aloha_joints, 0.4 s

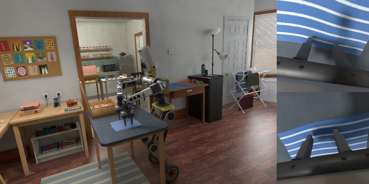R joints 89 -7 -105 68 -85 76 -16, 434 100 834, -1 0 -100, -100 -2 1, 50. L joints 102 55 -122 104 92 -67 -43, 428 278 831, -1 0 -100, -100 -2 1, 50. Torso joints 369. Base. Camera 817 1611 1416, -35 -91 -21, -93 37 -7
[1.789, 0.961, -2.136, 1.814, 1.610, -1.170, -0.742, 0.45, 1.547, -0.129, -1.827, 1.182, -1.489, 1.332, -0.286, 0.45, 0.369, 0.000, 0.000, 0.000]

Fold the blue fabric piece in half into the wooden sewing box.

[1.786, 0.960, -2.137, 1.813, 1.607, -1.167, -0.741, 0.45, 1.544, -0.127, -1.829, 1.185, -1.493, 1.327, -0.285, 0.45, 0.369, 0.000, 0.000, 0.000]
